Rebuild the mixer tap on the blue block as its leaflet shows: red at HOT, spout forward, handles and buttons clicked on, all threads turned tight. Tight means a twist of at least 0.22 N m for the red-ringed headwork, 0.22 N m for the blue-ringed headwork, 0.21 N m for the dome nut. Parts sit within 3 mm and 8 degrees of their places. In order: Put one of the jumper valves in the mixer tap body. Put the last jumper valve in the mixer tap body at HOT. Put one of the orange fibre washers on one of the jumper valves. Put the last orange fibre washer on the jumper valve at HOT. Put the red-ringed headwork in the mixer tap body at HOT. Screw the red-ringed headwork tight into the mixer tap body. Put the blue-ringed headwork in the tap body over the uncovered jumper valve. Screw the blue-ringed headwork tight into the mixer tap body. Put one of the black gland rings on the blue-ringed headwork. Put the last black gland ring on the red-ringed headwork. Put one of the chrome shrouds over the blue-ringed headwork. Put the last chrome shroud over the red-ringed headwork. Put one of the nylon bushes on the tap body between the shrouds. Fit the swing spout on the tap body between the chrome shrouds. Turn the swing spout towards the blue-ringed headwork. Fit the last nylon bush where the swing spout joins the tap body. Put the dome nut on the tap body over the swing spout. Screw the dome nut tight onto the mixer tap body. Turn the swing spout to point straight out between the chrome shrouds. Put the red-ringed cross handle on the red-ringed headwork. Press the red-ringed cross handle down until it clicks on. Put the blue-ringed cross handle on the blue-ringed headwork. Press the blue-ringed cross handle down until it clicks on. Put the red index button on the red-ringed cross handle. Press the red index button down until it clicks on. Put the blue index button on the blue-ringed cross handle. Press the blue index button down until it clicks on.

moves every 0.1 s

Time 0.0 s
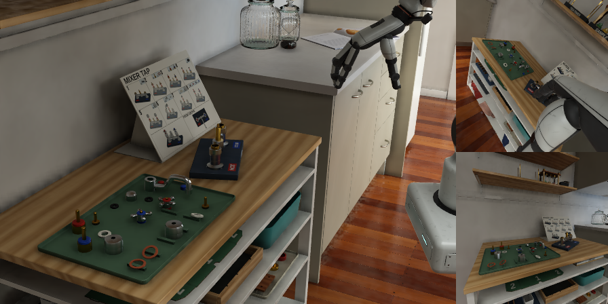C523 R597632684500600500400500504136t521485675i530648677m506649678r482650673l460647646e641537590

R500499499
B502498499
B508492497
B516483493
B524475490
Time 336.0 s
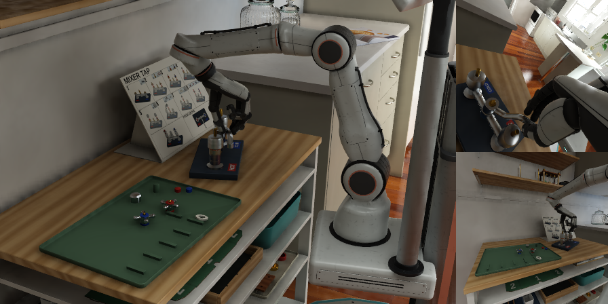C523 R500674702499600501593500537013t521547677i534584678m509580678r486557594l470555585e568598651

R513499505500485500500t500499500i500496500m500500499
R514499506500484500500i500496501
R514499507500483500500i500496500
R514499508500483500500i500494500
R513499509501484500500t500505499i500498499
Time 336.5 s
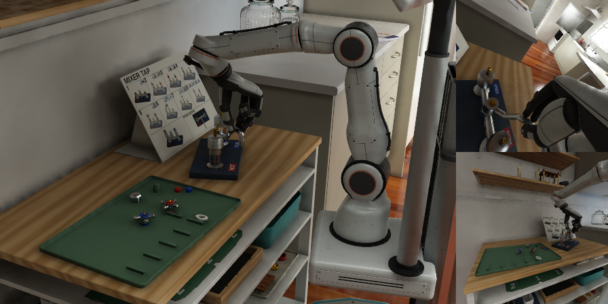C523 R507674706499600500576501565013t522545677i534579679m509581677r486557594l470555585e581595646

R512499510501483500500t500508498i499498499m499498499r500501497l500501497
R510499510501483500500t500509498r500500496l501500496
R510499511500483500500i499497499r500500496l501501496
R509499511500484500500t501506499i499496499r500500496l501501496
R509499512501484500500r500500496
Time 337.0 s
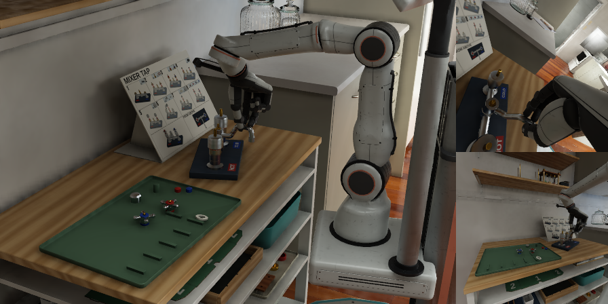C523 R512674712499600500552500585011t521547677i533580679m509580677r486557588l470557579e593594642

R508499512501484500500r500501496l500501497
R507499513501483500500
R506500513501483501500
R505499514501484501500r499502498l500500499
R504499514501484500500
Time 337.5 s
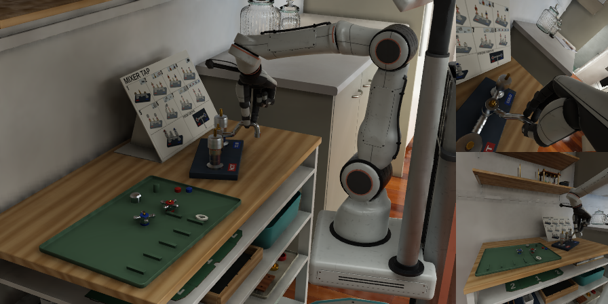C523 R515673719499600500522500597011t521547677i533580679m509580677r486559584l469557577e602594637

R503500514501483500500
R502499515500483501500
R502500515500483501500
R500500514501484501500
R499499514501484501500
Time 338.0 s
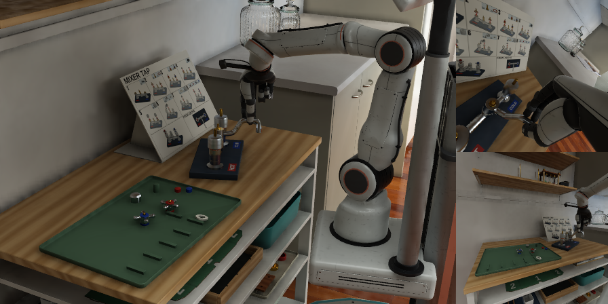C523 R516673727500600500490500600011t521547677i533580679m509580677r486559584l469557576e605595633

R498500514501483501500
R497500514501483501500
R496500514500484501500
R495500514500484500500
R495500513501483501500
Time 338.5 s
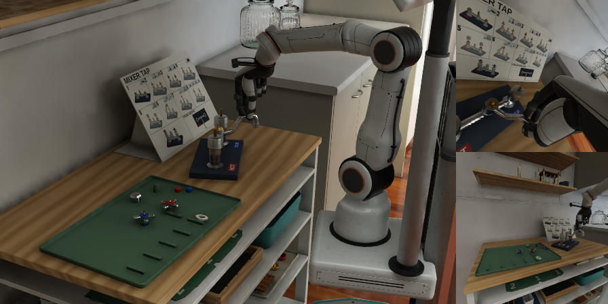C523 R513673735500600500459500591011t521547677i533580679m509580677r486559584l469557576e603594633

R494500513501483501500
R493500512500484501500
R493500511500486501500
R495500508501490501500
R496500505501493501500
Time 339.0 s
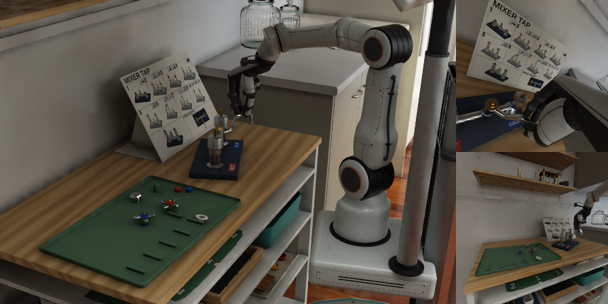C523 R510673741500600501437500578011t521547677i533580679m509580677r486559584l469557576e598594637

R498500502500495501500
R499499501
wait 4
R500500499
hold
hold
R499500499t501504499i500497499m500499500
Rt500501500i500499500
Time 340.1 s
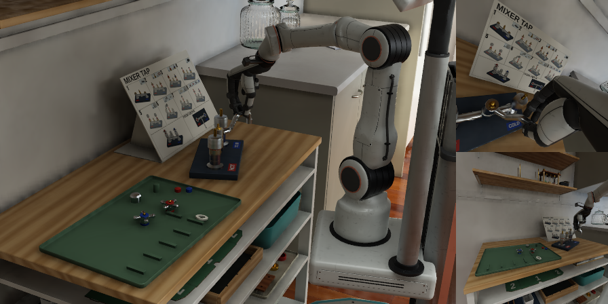C523 R509673741499600500435499576011t520547677i534580679m509580677r486559584l469557576e597594638

R500500499t500499500i500501500m500501500
R500500499500499500500t500499500i500502500
Rt500498500i500503500m500503500
Rt500498500i500503500m500503500
R500495500t501495500i500507500m500506500r500499502l500500501
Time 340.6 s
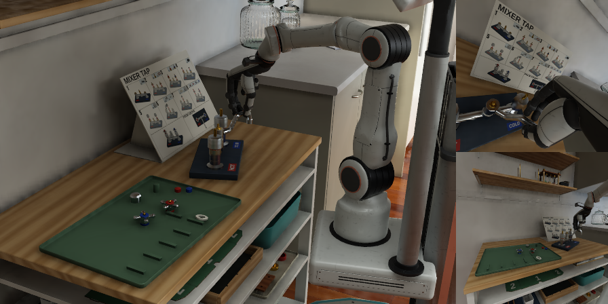C523 R509673741499600500434499575017t520544677i533583679m509583677r486559584l469557576e597594638

R501491500t501491499i500513499m500511500r500499503l501498503
R501492500500501500500t501492500i500512500m500512501r500501505l501498504
Rt500496500i500508500r500501505l501498504
Rr500501504l501499503
Rr500500503l501500503
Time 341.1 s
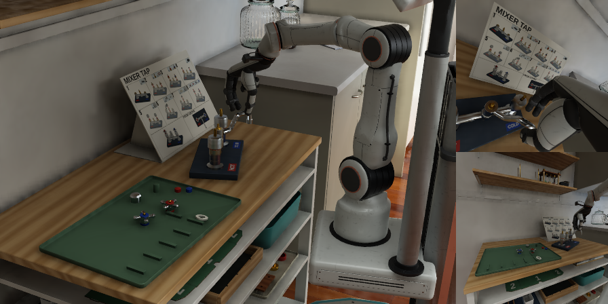C523 R509671741499600500435499576038t521537677i533596678m509596678r486559591l470555582e597594637

Rr500499502
Rt500495501i499507502m500495497
Rt500479503i497525503m499477480r500499501
Rt500461501i493539501m499469457r500499501
Rt501458498i493539497m500474442r500499501l500500501
Rt501468496i492527495m501489452r500499501
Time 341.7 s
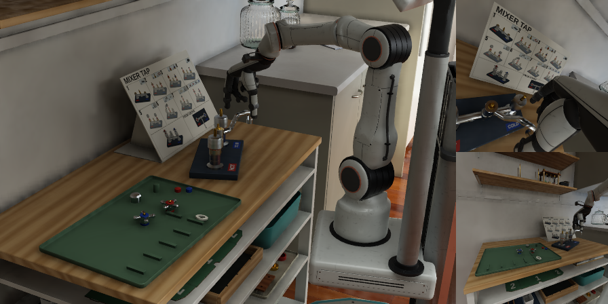C523 R510671741499600500435499576078t521500679i527636680m507564633r486558593l470555584e597594637

Ri494512496m501497477
Rm501499492
Rm500501496
Ri500503499m500501496
hold
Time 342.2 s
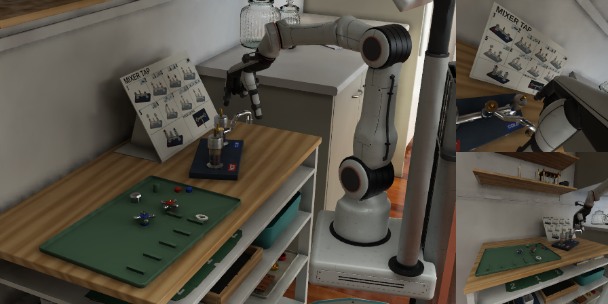C523 R510671741499600500435499576098t522484675i521645677m508562606r486557594l470555584e597594637

hold
R498490497t500507501i500496501
R494481493t500513501i500490501
R485481480t500516501i500488501
R477488468t500513500i500490499
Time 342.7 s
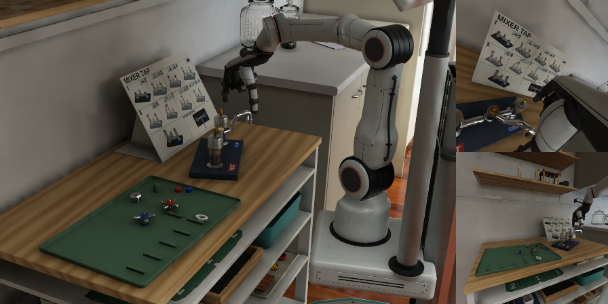C523 R506665737499600500435499576080t522497677i522636679m509562606r486557594l470555584e599594636

R474496458t500513500i500491499
R474500455t499513500i499489500
R476504454t500514500i500487500
R478507453t500511499i500487500
R480509451t500509496i500488495
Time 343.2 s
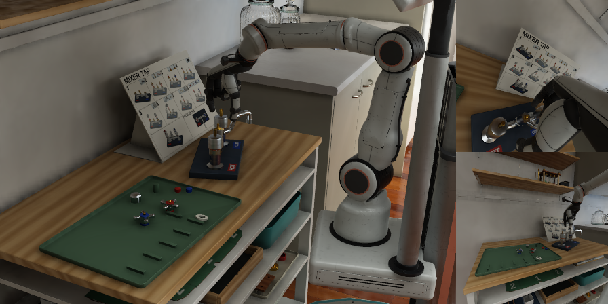C523 R494666712499600501435499576050t522517676i521617678m509562606r486557594l470555584e606595634

R482510451t500509490i500488486
R483511450499500500500t501509483i502488479
R485512451i502490485
R487513451t500503491i501497492
R489515450t501506494i500502501
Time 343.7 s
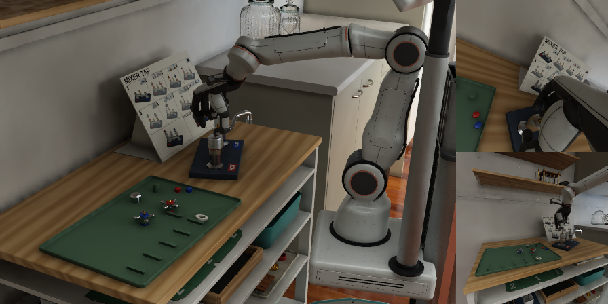C523 R485672685499600501436498576029t523530659i523599657m509562606r486557594l470555584e611595637

R490516450i500499500
R491517450t502504498
R493517451t500501500
R495518451
R497519451
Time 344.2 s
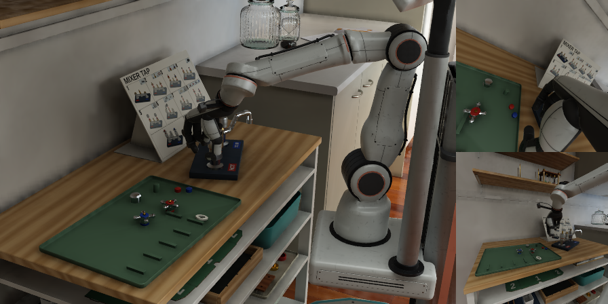C523 R482681657499600501435498576024t524535655i523599657m509562606r486557594l470555584e609595642

R498520452
R500522453
R502524455
R503525460
R503524468
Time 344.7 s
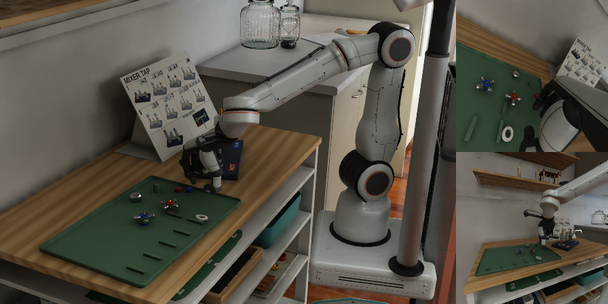C523 R483693632498600501435498576024t523535655i523599657m509562606r486557594l470555584e600594643

R502523480
R502521491
R501513498
hold
hold
